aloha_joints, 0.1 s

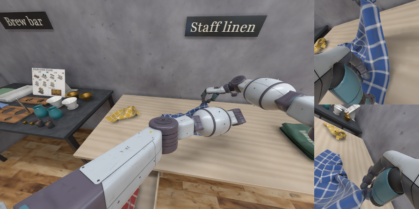R joints 107 37 -94 49 -43 55 111, 950 -268 989, 10 18 -98, 46 86 21, 0, tips 17 55 150, 32 67 154, 5 68 154. L joints 91 -18 -85 45 34 -98 112, 786 -278 844, -1 0 -100, -66 -75 1, 40, tips 21 -28 153, 30 -88 155, 6 -88 154. Torso joints 483. Base. Head 9 35. Camera 201 13 1464, 81 12 -58, 15 -99 0
[1.589, -0.318, -1.492, 0.789, 0.588, -1.708, 1.951, 0.33, 0.021, -0.028, 0.153, 0.030, -0.088, 0.155, 0.006, -0.088, 0.154, 1.866, 0.648, -1.644, 0.849, -0.749, 0.962, 1.944, 0.00, 0.017, 0.055, 0.150, 0.032, 0.067, 0.154, 0.005, 0.068, 0.154, 0.483, 0.000, 0.000, 0.000, 0.149, 0.619]

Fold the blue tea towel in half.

[1.590, -0.346, -1.500, 0.734, 0.592, -1.672, 1.928, 0.34, 0.021, -0.028, 0.153, 0.030, -0.088, 0.155, 0.006, -0.088, 0.154, 1.865, 0.647, -1.644, 0.847, -0.749, 0.962, 1.943, 0.00, 0.026, 0.085, 0.135, 0.029, 0.044, 0.143, 0.007, 0.057, 0.148, 0.484, 0.000, 0.000, 0.000, 0.149, 0.619]
